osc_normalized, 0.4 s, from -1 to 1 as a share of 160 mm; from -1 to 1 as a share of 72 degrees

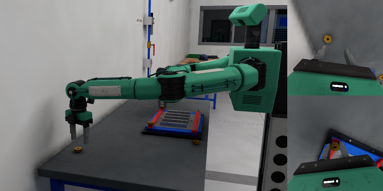R 527 -160 907, 0 0 -100, -83 -56 0, 30. L 754 507 925, 0 -1 -100, -94 33 0, 63. Base. Camera 251 1453 1356, 23 -95 -23, -97 -24 1

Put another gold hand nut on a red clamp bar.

[0.000, 0.000, 0.000, 0.000, 0.000, 0.000, 0.68, 0.003, 0.000, 0.004, -0.003, 0.000, 0.001, -0.08, 0.000, 0.000, 0.000]
